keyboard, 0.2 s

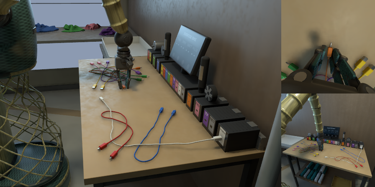R -75 504 1170, -1 100 0, -98 -1 -19, 23. Base. Camera 523, 1 43 90, 100 -2 0

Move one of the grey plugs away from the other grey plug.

> r9
